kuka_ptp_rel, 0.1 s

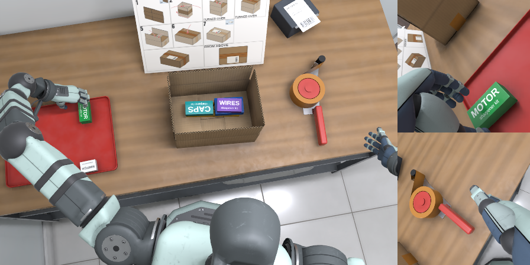R joints 150 99 41 116 64 -11 21, 438 -332 222, 31 88 -36, 43 -46 -77, 24, tips 46 87 62, 22 120 82, 4 127 88, -15 121 82. L joints 118 58 -9 62 -27 -59 -102, 425 518 80, -2 6 -100, -37 93 6, 50, tips 13 -8 104, 17 -71 106, 3 -71 105, -10 -71 102. Torso joints 783. Base. Camera 110 62 1222, 25 4 -97, 18 -98 1

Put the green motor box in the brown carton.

R: GRIP(24.3)
L: PTP_REL {A1 -1.62, A2 -0.26, A3 0.80, A4 0.25, A5 -0.29, A6 0.93, A7 -0.44}
L: GRIP(50.1)
